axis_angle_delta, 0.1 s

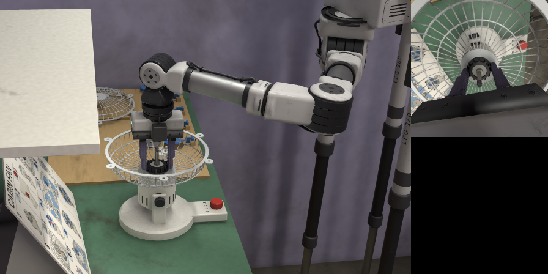R 752 -3 155, 0 0 -100, -94 34 0, 48. Base. Camera 1358 1205 930, -46 -76 -46, -86 50 4

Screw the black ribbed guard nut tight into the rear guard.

position: 0.0 -0.1 -0.1; rotation: -0.01 0.02 -1.00 31.0; gripper: 3.6
base: 0.0 0.0 0.0
